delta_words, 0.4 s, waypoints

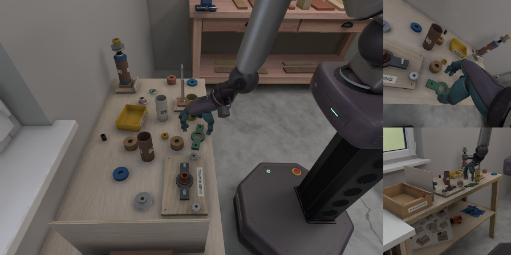R 25 509 506, 0 100 0, -95 0 30, 63, tips 15 8 125, 24 86 126, 6 86 126, -10 40 62, -22 39 56. Base. Camera 572, 1 70 71, 100 -2 0

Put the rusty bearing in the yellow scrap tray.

R left 35 up 29 near 162 ccw 9 open 1t500500500i500501500m500500500r500500504l500500503 B500500500
